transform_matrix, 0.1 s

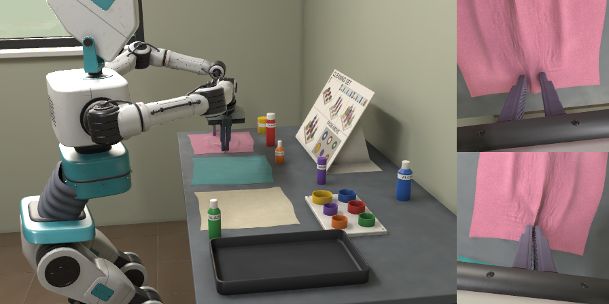R 532 141 17, 9 33 -94, 97 -25 0, 4. L 585 339 15, 4 12 -99, -97 25 -1, 25. Base. Camera -186 -1690 654, 35 88 -32, 93 -38 -2
right matrix: 0.235 0.968 0.087 0.532 0.909 -0.250 0.333 0.141 0.344 0.001 -0.939 0.017; gripper: 0.004
left matrix: -0.245 -0.969 0.036 0.585 -0.961 0.248 0.121 0.339 -0.127 -0.005 -0.992 0.015; gripper: 0.025
base: 0.000 0.000 0.000

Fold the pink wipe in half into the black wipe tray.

right matrix: 0.235 0.968 0.087 0.533 0.910 -0.250 0.332 0.141 0.343 0.001 -0.939 0.015; gripper: 0.002
left matrix: -0.246 -0.969 0.034 0.585 -0.961 0.249 0.117 0.337 -0.122 -0.004 -0.993 0.013; gripper: 0.015
